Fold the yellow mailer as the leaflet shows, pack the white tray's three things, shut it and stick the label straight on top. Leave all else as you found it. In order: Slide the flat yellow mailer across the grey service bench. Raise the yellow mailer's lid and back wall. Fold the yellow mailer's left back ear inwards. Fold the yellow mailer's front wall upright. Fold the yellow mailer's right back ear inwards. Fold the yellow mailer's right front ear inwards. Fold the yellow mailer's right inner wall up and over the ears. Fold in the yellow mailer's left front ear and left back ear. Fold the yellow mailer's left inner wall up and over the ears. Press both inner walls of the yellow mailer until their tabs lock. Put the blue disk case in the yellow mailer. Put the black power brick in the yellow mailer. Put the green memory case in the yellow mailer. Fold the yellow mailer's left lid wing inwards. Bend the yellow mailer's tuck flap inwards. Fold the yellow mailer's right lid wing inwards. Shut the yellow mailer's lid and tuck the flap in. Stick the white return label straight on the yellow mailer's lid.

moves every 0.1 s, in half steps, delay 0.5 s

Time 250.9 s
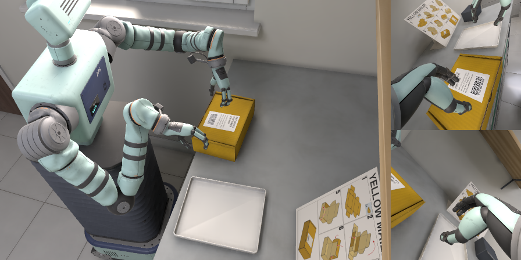C549 R483701405540591486586458472049t512508605i518570605m503570605e419726375 L503702459477597496441490580050t512492605i517430605m504429605e468692536

L507492510
hold
hold
hold
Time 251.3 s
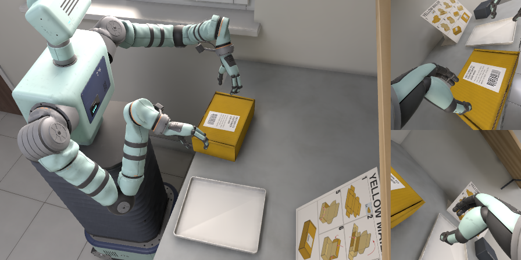C549 R483700405540591486586458472049t512508605i518570605m503570605e419726375 L511697467480598492435493576050t512492605i517430605m504429605e467689539

hold
hold
R497496497 L497496494
hold
hold
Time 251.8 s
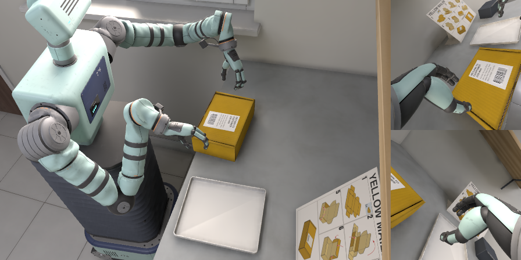C549 R483701405540591486586458472049t512508605i518570605m503570605e419726375 L513696469480598491434493575050t512492605i517430605m504429605e467690539

hold
hold
hold
hold
hold
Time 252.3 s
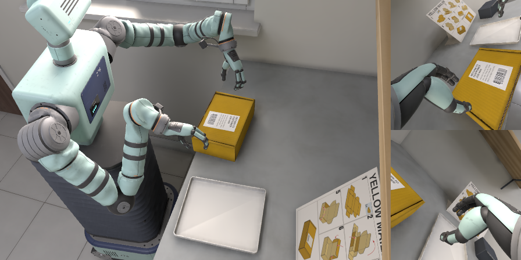C549 R483700405540591486586458472049t512508605i518570605m503570605e419726375 L513696469480598491434493575050t512492605i517430605m504429605e467689539

hold
hold
hold
hold
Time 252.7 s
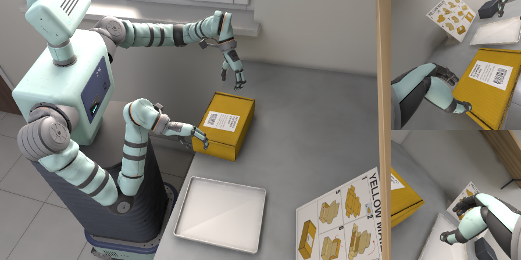C549 R483700405540591486586458472049t512508605i518570605m503570605e419726375 L513696469480598491434493575050t512492605i517430605m504429605e467689539

hold
hold
hold
hold
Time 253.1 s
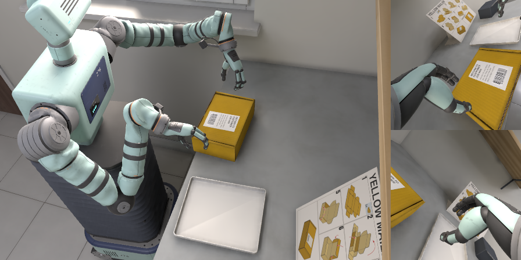C549 R483700405540591486586458472049t512508605i518570605m503570605e419726375 L513696469480598491434493575050t512492605i517430605m504429605e467689539

done
